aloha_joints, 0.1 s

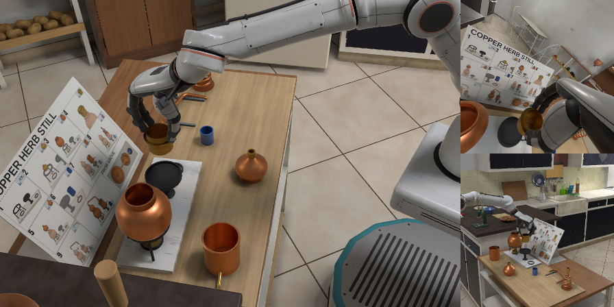R joints -40 34 71 -48 57 42, 692 430 1009, 3 0 -100, 100 -1 3, 53, tips 21 28 177, 34 101 178, 9 102 178, -14 61 79, -31 59 72. Torso joints 468. Camera 59 1012 1788, 41 -56 -72, -82 -56 -3
[-0.696, 0.587, 1.237, -0.836, 0.993, 0.724, 0.39, 0.021, 0.028, 0.177, 0.034, 0.101, 0.178, 0.009, 0.102, 0.178, -0.014, 0.061, 0.079, -0.031, 0.059, 0.072, 0.468]

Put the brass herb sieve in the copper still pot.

[-0.766, 0.614, 1.134, -0.866, 1.117, 0.699, 0.28, 0.022, 0.040, 0.175, 0.033, 0.095, 0.177, 0.009, 0.096, 0.176, -0.015, 0.062, 0.079, -0.031, 0.059, 0.072, 0.468]
